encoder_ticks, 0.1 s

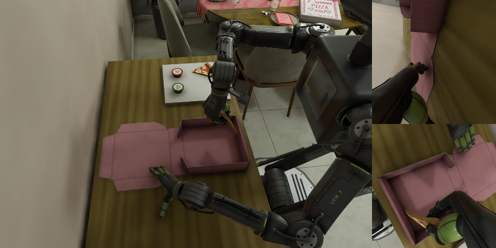R joints 85 18 -79 99 85 -99 48, 385 -15 934, -48 -31 -82, 69 44 -57, 6, tips 15 33 124, 24 54 125, 7 54 125, -10 42 60, -21 40 54. L joints 45 39 -43 79 69 -48 -80, 636 236 811, 66 16 -74, -14 99 9, 96, tips 15 36 106, 20 -130 106, 4 -130 109, -13 -131 105, -30 -123 86. Torso joints 371. Base. Camera 554 612 1683, -2 -62 -78, -100 2 1
3013,2248,1147,3177,3015,927,2594,6,15,33,124,24,54,125,7,54,125,-10,42,60,-21,40,54,2554,2495,1562,2950,2828,1505,1138,96,15,36,106,20,-130,106,4,-130,109,-13,-131,105,-30,-123,86,371,0,0,2048

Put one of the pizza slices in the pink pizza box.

3002,2172,1136,3123,2991,932,2682,0,15,37,123,24,52,124,6,52,124,-10,42,59,-21,41,53,2555,2494,1560,2950,2824,1504,1140,96,15,36,107,21,-130,107,4,-131,108,-13,-130,105,-31,-125,83,372,0,0,2048
